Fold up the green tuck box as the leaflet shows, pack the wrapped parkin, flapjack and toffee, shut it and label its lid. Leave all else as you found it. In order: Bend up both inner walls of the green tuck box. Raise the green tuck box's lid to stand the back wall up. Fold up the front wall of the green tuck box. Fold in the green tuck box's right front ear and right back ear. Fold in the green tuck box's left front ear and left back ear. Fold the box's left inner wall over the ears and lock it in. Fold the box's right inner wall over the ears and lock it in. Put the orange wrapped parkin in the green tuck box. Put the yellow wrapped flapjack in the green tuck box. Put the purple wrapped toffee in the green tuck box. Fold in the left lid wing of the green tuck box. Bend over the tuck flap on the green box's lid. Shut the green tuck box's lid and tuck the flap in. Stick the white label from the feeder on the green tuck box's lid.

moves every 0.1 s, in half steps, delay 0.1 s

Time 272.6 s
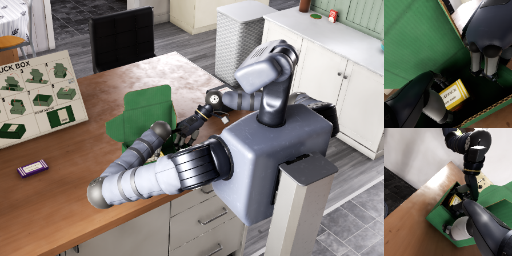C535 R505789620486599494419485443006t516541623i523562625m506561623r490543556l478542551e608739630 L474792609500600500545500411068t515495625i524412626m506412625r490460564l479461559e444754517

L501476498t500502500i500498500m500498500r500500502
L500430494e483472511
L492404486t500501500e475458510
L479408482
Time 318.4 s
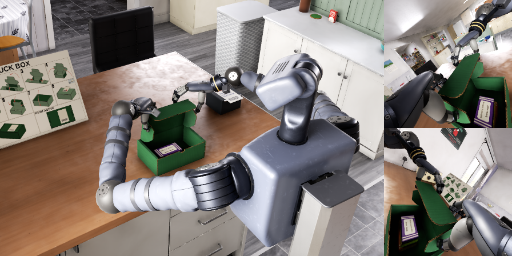C535 R504756640456590492410457513067t514505625i521587625m504587625r487588622l472590609e622730616 L473756618522590539483543411067t514494624i520413625m504412625r488412621l472410609e453748503

R519516471520496520500 L522518474526504511500
R518520473522496521500 L520520473527504514500i501500500e500526447
R518522475523494519500 L520522473527506514500e503522450
R518524475522494516500t501501500 L518526475524506515500t502499500
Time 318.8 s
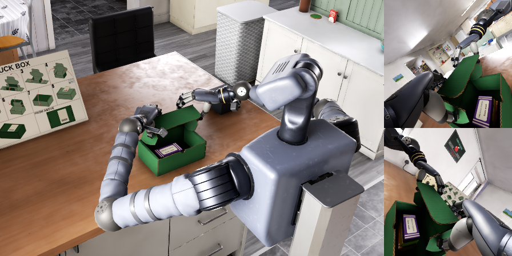C535 R508760634444582504418444502066t515506624i521588625m504587625r487588622l472590609e631737612 L478760613515582555475557422067t514495624i520412625m504412625r488412621l472410609e454754492

R515526476522494516500 L517528476522506516500
R515530478522492516500 L516530478522508516500t502498500
R515530482522490515500t502501500i501499500 L512530479520510516500
R514530484521490512500 L509530480520510516500i501502500
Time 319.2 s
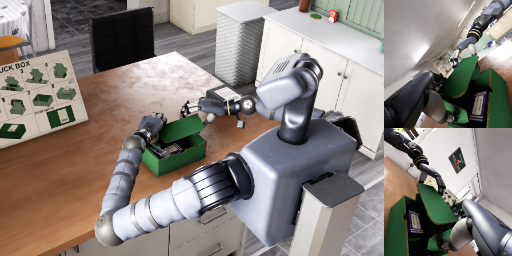C535 R511766630434574514425435488066t515506624i521588625m504587625r487588622l472590609e636747606 L480765608509574567464565433067t515494624i521411625m504412625r488412621l472410609e455758483

R513530488519492511500 L509530482518508515500
R509520493512496507500 L504520489
R505508498506498502500 L501508496503502503500t500498500i500503500
R500500500 Lt500498500i500504500
